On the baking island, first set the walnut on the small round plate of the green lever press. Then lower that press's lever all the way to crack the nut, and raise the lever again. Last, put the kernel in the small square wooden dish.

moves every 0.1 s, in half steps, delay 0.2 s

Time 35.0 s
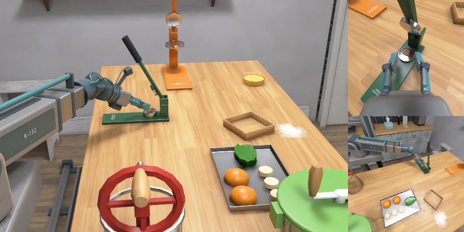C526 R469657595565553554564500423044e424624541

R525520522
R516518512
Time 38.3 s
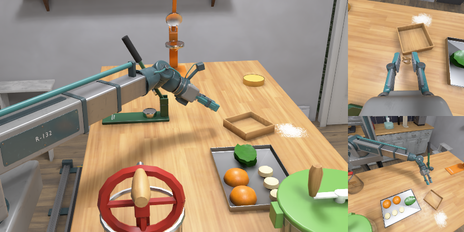C526 R533650576580557519527495404028e473616545

R613534498506522501500
R581542497504514501500
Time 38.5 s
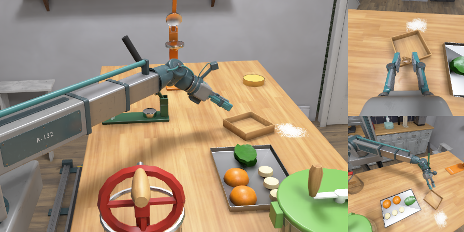C526 R544649576581557513518498402028e483616549

R553542499502508500500
R526528500
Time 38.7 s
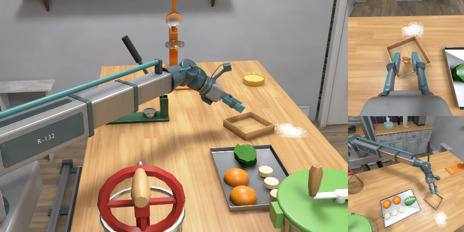C526 R554651576582557508511499401028e492618552

hold
R502506500
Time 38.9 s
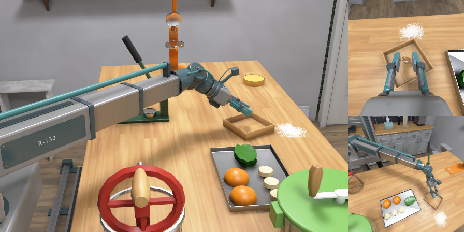C526 R560655576582557506508500400028e497621553

hold
hold
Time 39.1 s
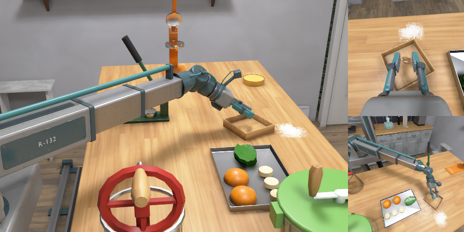C526 R561657576582557506507500400028e498623554

hold
R504518501
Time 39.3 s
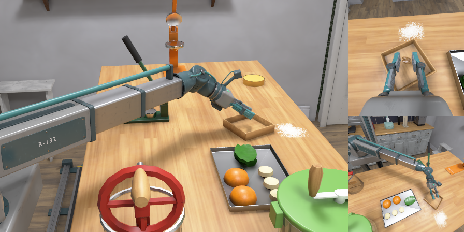C526 R561657576582557506507500400028e498623554

R510534501
R512546502
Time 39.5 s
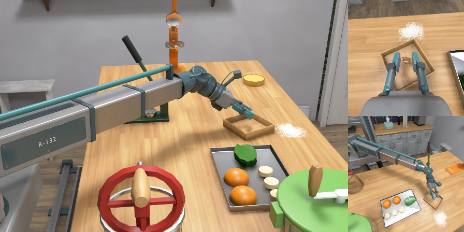C526 R561657576582557506507500400028e498623554

R512548504
R508540503
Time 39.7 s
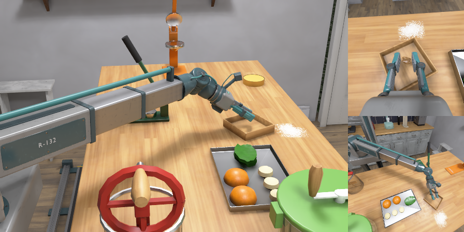C526 R562660576582557506507500400028e499625554

R504534501
R502522500
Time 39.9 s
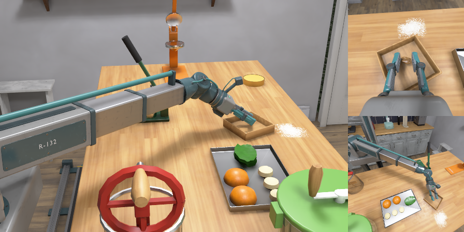C526 R563664576582557506507500400028e500628554

R500512500500500502514
hold
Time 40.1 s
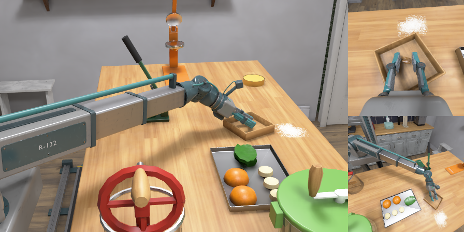C526 R563667576582557506507500400028e500632554

hold
hold
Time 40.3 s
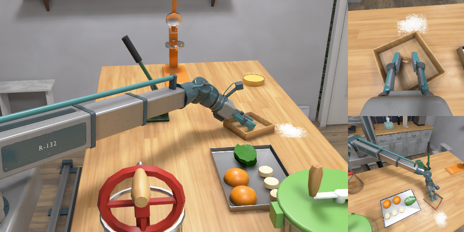C526 R563667576582557506507500400028e500632554

hold
hold
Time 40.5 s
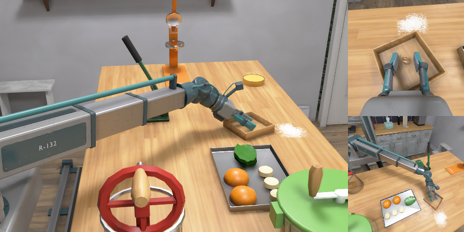C526 R563667576581558506507500400042e500632554

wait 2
R496484499
R492468499
R486448498
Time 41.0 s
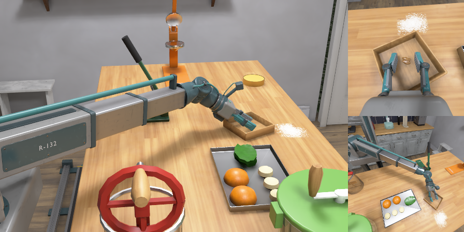C526 R563667576581558506507500400042e500632554

R478434497
R466424497
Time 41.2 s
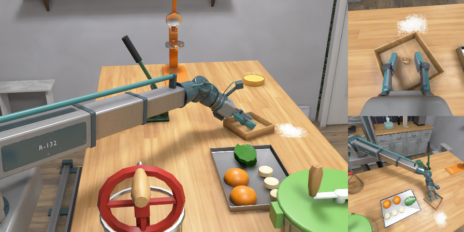C526 R563666576581558506507500400042e500630554

R452418497
R444420496
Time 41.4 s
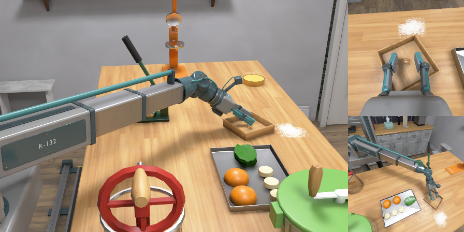C526 R561661576581558506507500400042e499626554

R444424496
R454440496
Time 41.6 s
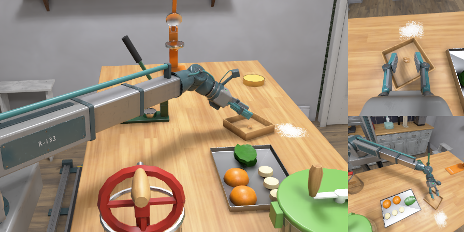C526 R558654576581558506507500400042e496620553

R466454497
R480474499
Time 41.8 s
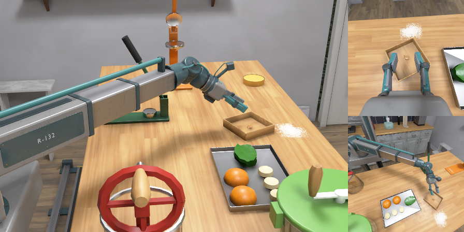C526 R552647575581558506507500400042e489613553

hold
hold
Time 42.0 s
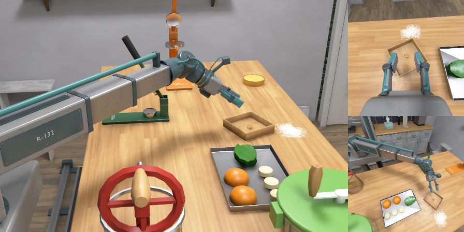C526 R550644575581558506507500400042e488611552

hold
hold
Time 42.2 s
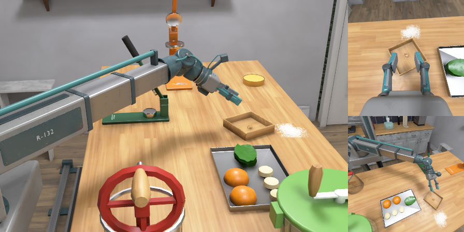C526 R549642575581558506507500400042e487610552

hold
hold
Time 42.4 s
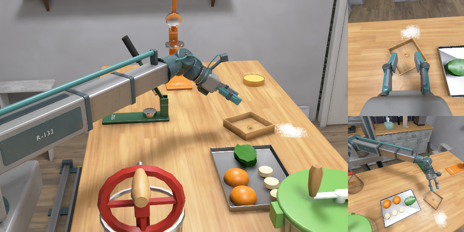C526 R549642575581558506507500400042e487610552

hold
hold
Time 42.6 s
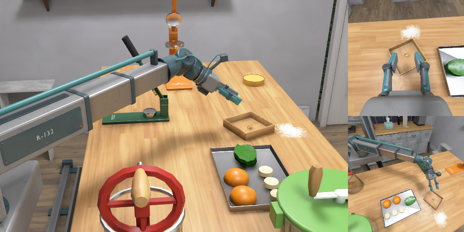C526 R549642575581558506507500400042e487610552

hold
hold
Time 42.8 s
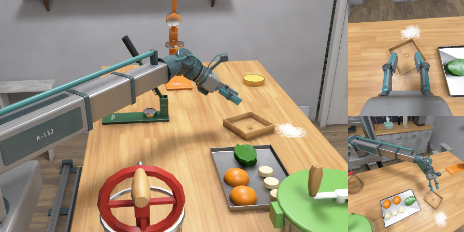C526 R549642575581558506507500400042e487610552

hold
hold
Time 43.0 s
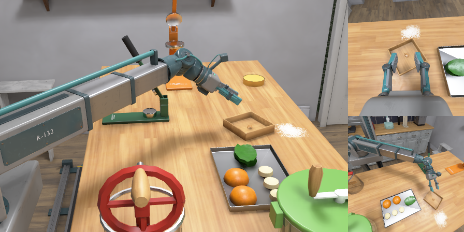C526 R549642575581558506507500400042e487610552

done
